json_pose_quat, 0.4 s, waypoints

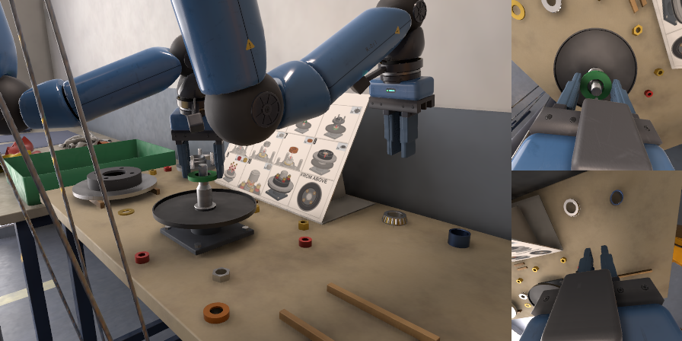R 459 -396 187, 15 -6 -99, -42 -91 -1, 18. L 347 -43 134, 18 9 -98, 42 -91 -1, 57. Base. Camera -269 -512 341, 84 48 -26, 49 -87 -2
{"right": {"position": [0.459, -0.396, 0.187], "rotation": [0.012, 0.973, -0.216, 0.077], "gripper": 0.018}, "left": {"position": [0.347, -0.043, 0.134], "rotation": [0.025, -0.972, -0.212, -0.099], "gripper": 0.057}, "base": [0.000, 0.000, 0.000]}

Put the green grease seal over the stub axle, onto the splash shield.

{"right": {"position": [0.459, -0.396, 0.188]}, "left": {"position": [0.347, -0.043, 0.110], "rotation": [0.024, -0.972, -0.213, -0.100], "gripper": 0.047}}
